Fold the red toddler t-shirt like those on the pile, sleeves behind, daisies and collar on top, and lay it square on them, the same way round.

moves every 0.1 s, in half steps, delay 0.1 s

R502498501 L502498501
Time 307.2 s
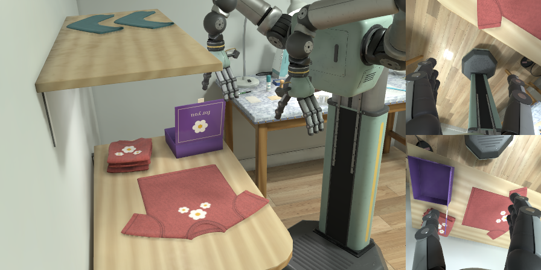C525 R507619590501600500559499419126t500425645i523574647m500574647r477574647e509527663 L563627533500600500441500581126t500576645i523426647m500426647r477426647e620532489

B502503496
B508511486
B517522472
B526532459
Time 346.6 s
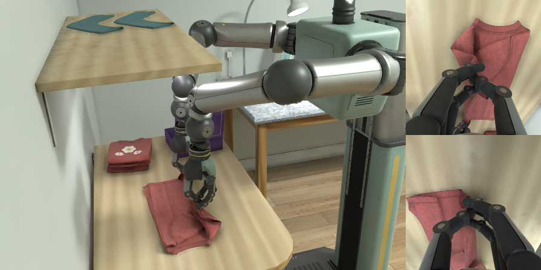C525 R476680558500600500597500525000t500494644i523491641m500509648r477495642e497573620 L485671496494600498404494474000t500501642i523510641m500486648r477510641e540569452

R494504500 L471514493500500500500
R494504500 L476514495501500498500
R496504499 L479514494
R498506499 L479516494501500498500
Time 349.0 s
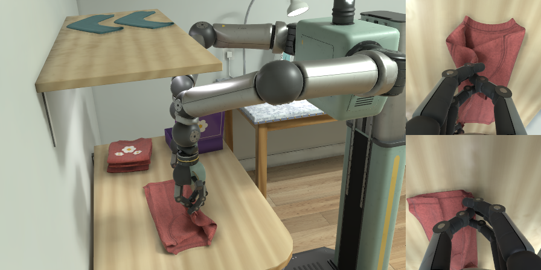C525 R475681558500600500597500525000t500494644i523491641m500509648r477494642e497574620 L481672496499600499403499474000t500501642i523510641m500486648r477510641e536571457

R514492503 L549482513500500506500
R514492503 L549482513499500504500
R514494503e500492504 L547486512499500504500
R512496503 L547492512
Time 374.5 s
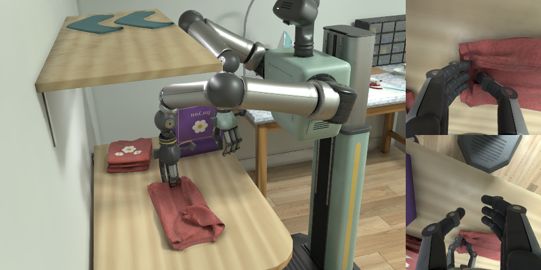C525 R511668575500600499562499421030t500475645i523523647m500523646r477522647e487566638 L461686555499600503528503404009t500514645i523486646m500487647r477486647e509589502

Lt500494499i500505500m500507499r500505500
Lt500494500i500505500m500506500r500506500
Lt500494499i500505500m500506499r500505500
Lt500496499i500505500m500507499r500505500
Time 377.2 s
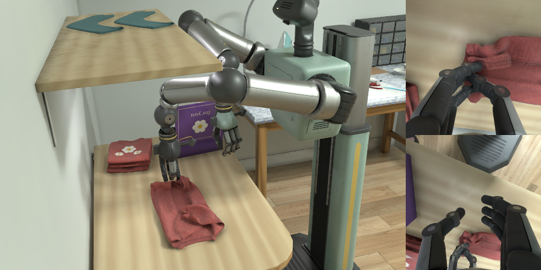C525 R511668575500600500562499421030t500475645i523523647m500523646r477522647e487566639 L462680554499600504529504404000t500498641i523506642m500489650r477507641e511586500

L503472493503500499500
L504476489504500500500
L507478483506500502500
L509478478507500503500
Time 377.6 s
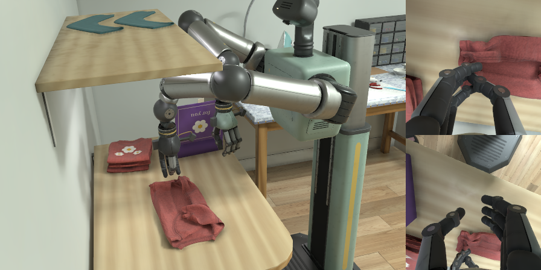C525 R511668575501600500562499421030t500475645i523523647m500523646r477522647e487566638 L463675552499600506529506404000t500498641i523506642m500489650r477507641e513583497

L508476473508500501500t500505503i500491504m500508496r500490505
L511478468510500502500t500507503m500507497
L513480466510500502500t500507502i500491504m500506497r500490504
L513480466510500502500t500505501r500495502
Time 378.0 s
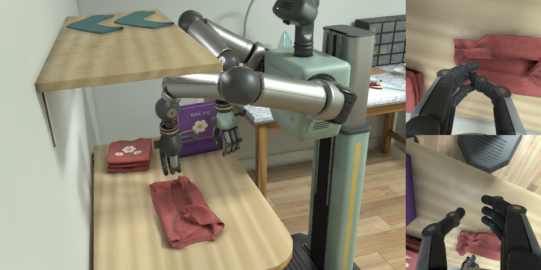C525 R511668575500600499562499421030t500475645i523523647m500523646r477522647e487566638 L464670545497599513529513405000t500502643i523499645m500490649r477500645e518582487

L512480468510500502500t500502500i500499500r500498500
L510482469510500502500t500501500m500506498r500501500e529500460
L509486471510500502500t500499500i500501500m500505498r500501500e526500465
L508490480
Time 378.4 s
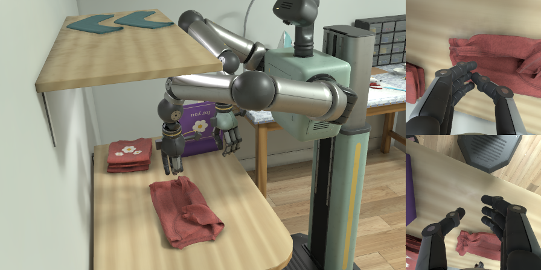C525 R511668574500600500562499421030t500475645i523523647m500523646r477522647e487566638 L466666538495598521528521406000t500505643i523497646m500491649r477497646e525582477

L508492486504500501500
hold
L503496499
hold
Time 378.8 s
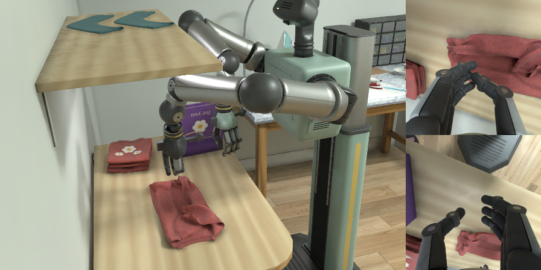C525 R511668574500600500562499421030t500475645i523523647m500523646r477522647e487566638 L467665535495597523528524407000t500504643i523498646m500491649r477498646e528582472

Lt500500499
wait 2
L501500503
L500500504m500504498
hold
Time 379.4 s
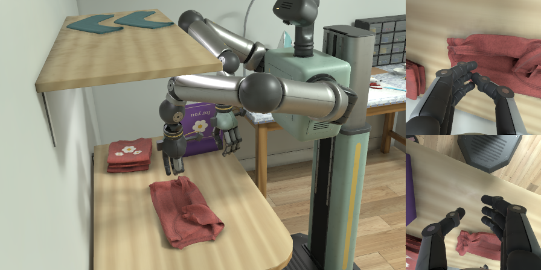C525 R511668574500600500562499421030t500475645i523523647m500523646r477522647e487566638 L467665536495597523528524407000t500505642i523498646m500492648r477498646e528582473

hold
hold
L500502506498500499500t500503501i500497500m500501499r500497500
L497506514496500499500t500515502i500485501m500489500r500485501
L495508519494500500500t500527502i500479501m500480500r500479501
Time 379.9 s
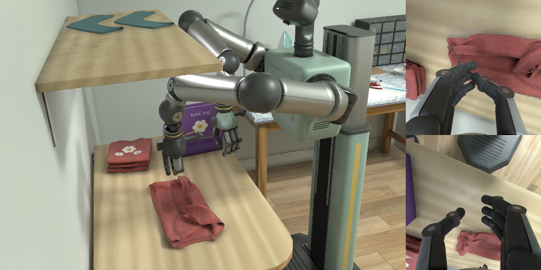C525 R511668574500600500562499421030t500475645i523523647m500523646r477522647e487566638 L467665536495597523528523407000t500505642i523497646m500492648r477498646e527582473

L495508524492500499500t500529501i500476500m500476499r500476500
L494510528490500498500i500483500m500482499r500483500
L491512529488500497500i500486500m500489499r500486500
L490512531488500497500r500491500
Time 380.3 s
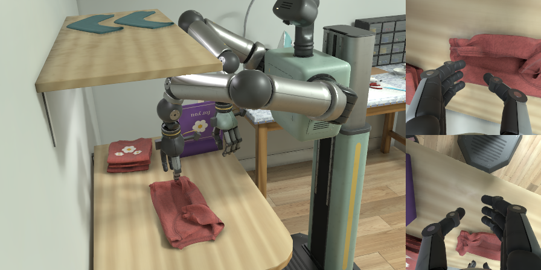C525 R511668574500600500562499421030t500475645i523523647m500523646r477522647e487566638 L465668541496598517528518406043t500531645i523475647m500471648r477475647e522581480

L490514531490500498500t500502500
L491514529490500498500
L492516527490500498500
L494516526490500498500
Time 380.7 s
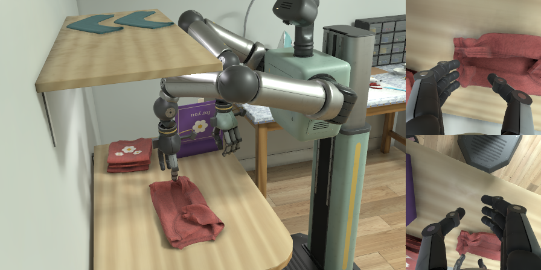C525 R511668574500600500562499421030t500475645i523523647m500523646r477522647e487566638 L463671547498600509528509405053t500536644i523467647m500466647r477466647e516581491

L496516522492500499500t500499501
L496516516496500500500
L498516510497500501500e492504520
L500516506m500501499
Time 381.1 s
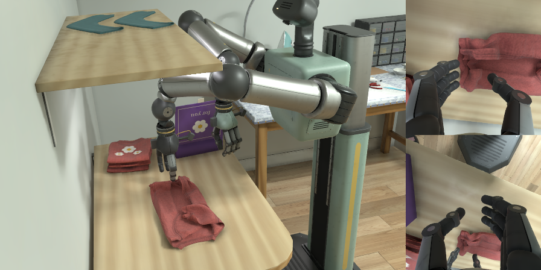C525 R511668575500600500562499421030t500475645i523523647m500523646r477522647e487566638 L461675552500600503529503404053t500536645i523467647m500465647r477466647e512583499

L501516503
L503520503
L503522503
L501524503
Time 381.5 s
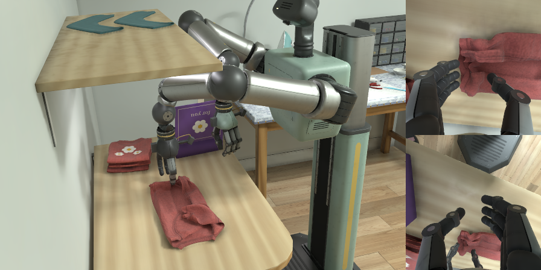C525 R511668575500600500562499421030t500475645i523523647m500523646r477522647e487566639 L461679553499600503529503404051t500535645i523467647m500467646r477466647e511584501

L501522503
L502520501
L502518501
L502512501
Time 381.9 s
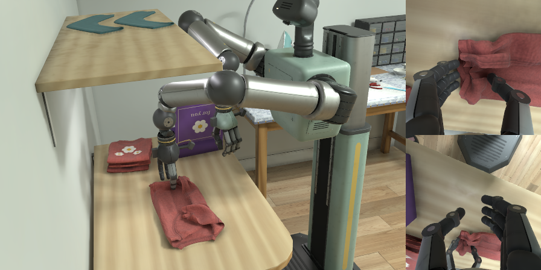C525 R511668575500600500562499421030t500475645i523523647m500523646r477522647e487566639 L461685553500600503529503404051t500535645i523467647m500467646r477466647e510588501

L502508501
hold
hold
hold
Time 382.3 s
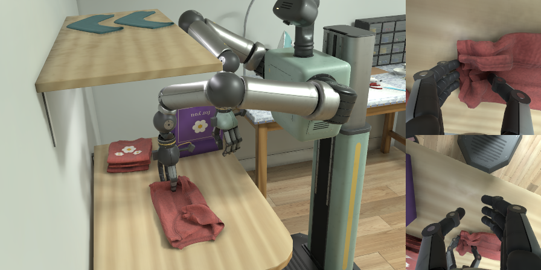C525 R511668575500600500562499421030t500475645i523523647m500523646r477522647e487566639 L461686553499600502529502404051t500535645i523467647m500467646r477466647e509589502

Lt500496500i500504500m500503501r500504500
L502504501t500495500i500505500m500504501r500505500
Li500505500m500505500r500505500
Lt500495500i500505500m500505500r500505500
Lt500495500i500505500m500506500r500505500
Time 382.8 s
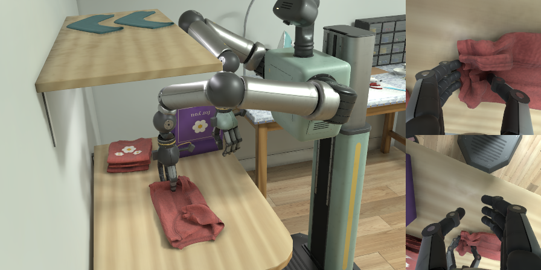C525 R511668575500600500562499421030t500475645i523523647m500523646r477522647e487566639 L461686553499600502529502404046t500533645i523470647m500469647r477470647e509589502

Lt500495500i500505500m500505500r500505500
Lt500494500i500505500m500505500r500505500
Li500505500m500505500r500505500
Lt500494500i500505500m500505500r500505500
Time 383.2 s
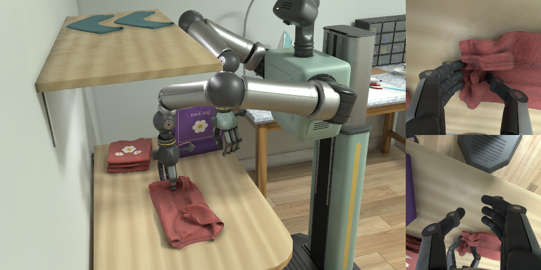C525 R511668575500600500562499421030t500475645i523523647m500523646r477522647e487566639 L461686553499600502529502404038t500531645i523475647m500475647r477475647e509589502

Lt500494500i500505500m500505500r500505500
Lt500494500i500505500m500505500r500505500
Lt500494500i500505500m500505500r500505500
Lt500494500i500505500m500505500r500505500
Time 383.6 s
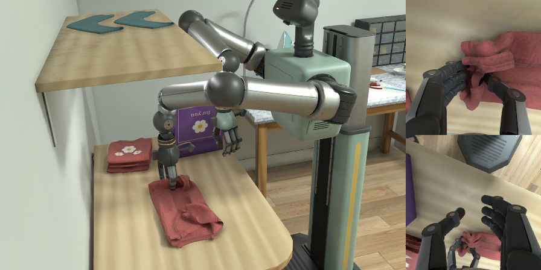C525 R511668575500600500562499421030t500475645i523523647m500523646r477522647e487566639 L461686553499600502529502404028t500526645i523481647m500480647r477481647e509589502

Lt500494500i500505500m500505500r500505500
Lt500494500i500506500m500505500r500505500
Lt500494500i500506500m500505500r500506500
Lt500494500i500506500m500505500r500506500
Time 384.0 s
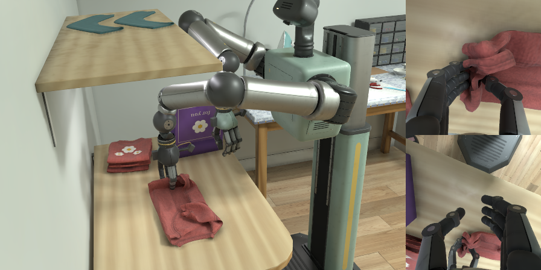C525 R511668575500600500562499421030t500475645i523523647m500523646r477522647e487566639 L461686553499600502529502404018t500521645i523486647m500485647r477486647e509589502

Lt500494500i500506500m500505500r500506500
Lt500495500i500506500m500505500r500506500
Lt500495500i500506500m500505500r500506500
Lt500495500i500506500m500505500r500506500
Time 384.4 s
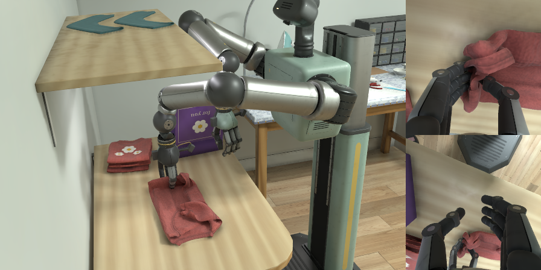C525 R511668575500600500562499421030t500475645i523523647m500523646r477522647e487566639 L461686553499600502529502404007t500516645i523493647m500491647r477492647e509589502

Lt500494500i500506499m500505500r500506499
Lt500499500m500505500
Lt500500499m500506499
Lt500494498i500503499m500504499r500504499
